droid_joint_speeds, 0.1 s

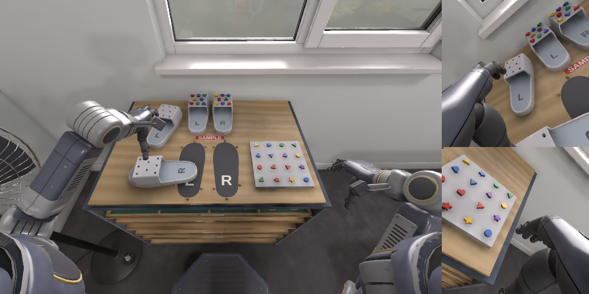R joints 96 20 -54 129 40 -104 -17, 341 -357 131, 0 0 -100, 100 0 0, 96, tips 15 -12 123, 21 106 124, 4 106 125, -13 107 122, -28 104 102. L joints 58 55 -67 120 35 -91 39, 484 220 194, 12 -1 -99, -99 -3 -12, 96, tips 15 36 106, 21 -130 107, 4 -130 108, -13 -131 105, -30 -123 86. Torso joints 542. Base. Head 0 52. Camera 107 0 622, 62 0 -79, 0 -100 0

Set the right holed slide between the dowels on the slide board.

[-0.01, 0.01, 0.00, 0.00, 0.00, 0.00, 0.01, 0.00, 0.000, 0.000, 0.000, 0.000, 0.000, 0.000, 0.000, 0.000, 0.000, 0.000, 0.000, 0.000, 0.000, 0.000, 0.000, 0.37, 0.10, -0.27, 0.06, 0.21, -0.02, 0.07, 0.00, 0.000, 0.000, 0.000, 0.000, 0.000, 0.000, 0.000, 0.000, 0.000, 0.000, 0.000, 0.000, 0.000, 0.000, 0.000, -0.001, 0.000, 0.000, 0.00, 0.00, 0.00]
